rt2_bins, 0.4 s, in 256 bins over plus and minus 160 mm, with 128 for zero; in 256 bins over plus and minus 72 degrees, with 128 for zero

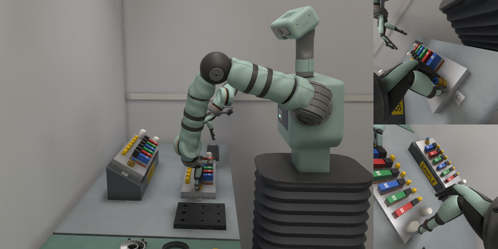R 378 -201 138, 0 0 -100, 97 26 0, 79, tips 12 -6 104, 17 85 105, 3 85 106. L 390 90 43, 1 -1 -100, 19 98 -1, 18, tips 15 -24 104, 18 -56 105, 3 -53 104. Base. Camera 344 1320 549, 7 -97 -22, -100 -7 0

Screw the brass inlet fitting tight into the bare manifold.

0 128 127 128 128 128 128 5 128 128 128 128 128 128 128 128 128 127 127 128 128 128 49 242 127 132 130 129 125 129 128 127 128 128 128 128
